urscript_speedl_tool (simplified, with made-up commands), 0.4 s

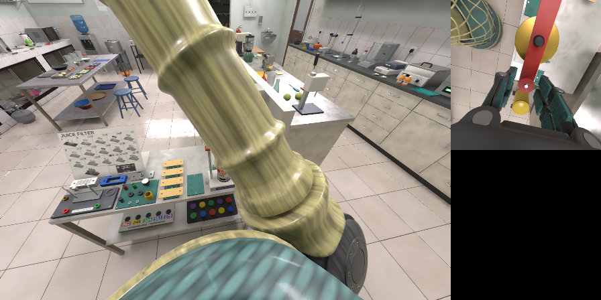R 67 476 566, 0 100 -1, -17 1 99, 44. Base. Head -41 44. Camera 803, 0 69 72, 100 0 0

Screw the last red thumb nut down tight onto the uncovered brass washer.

speedl(in_tool([-0.004, -0.002, -0.081, 0.00, 0.00, -0.02]), a=5)
rq_move(155)
set_base([0.000, 0.000, 0.000])
set_head([0.00, 0.00])
